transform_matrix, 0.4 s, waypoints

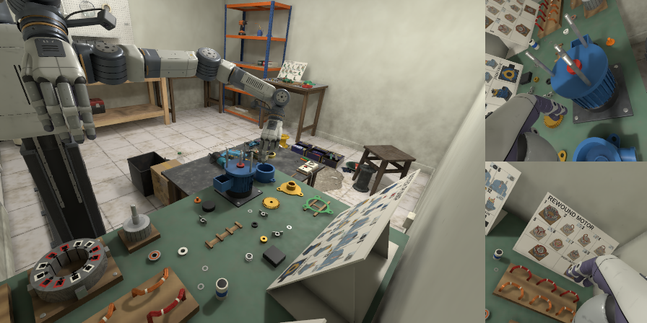R 440 115 388, 0 0 -100, 100 0 0, 96, tips 15 -12 123, 21 106 124, 4 106 125, -13 107 122, -28 104 102. L 321 697 136, -5 7 -100, -57 82 8, 96, tips 15 11 124, 24 -105 125, 6 -105 125, -10 -40 66, -22 -39 60. Base. Camera 920 115 537, -69 54 -48, 59 81 6
right matrix: -0.002 1.000 0.005 0.440 1.000 0.002 0.004 0.115 0.004 0.005 -1.000 0.388; gripper: 0.096; thumb: 0.015 -0.012 0.123; index: 0.021 0.106 0.124; middle: 0.004 0.106 0.125; ring: -0.013 0.107 0.122; little: -0.028 0.104 0.102
left matrix: -0.823 -0.566 -0.046 0.321 -0.568 0.820 0.068 0.697 -0.001 0.083 -0.997 0.136; gripper: 0.096; thumb: 0.015 0.011 0.124; index: 0.024 -0.105 0.125; middle: 0.006 -0.105 0.125; ring: -0.010 -0.040 0.066; little: -0.022 -0.039 0.060
base: 0.000 0.000 0.000

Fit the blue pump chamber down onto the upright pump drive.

right matrix: -0.002 1.000 0.004 0.440 1.000 0.002 0.004 0.115 0.004 0.004 -1.000 0.388
left matrix: -0.983 -0.182 -0.022 0.314 -0.183 0.978 0.104 0.711 0.003 0.106 -0.994 0.069; index: 0.023 -0.104 0.125; ring: -0.010 -0.039 0.066; little: -0.021 -0.038 0.060
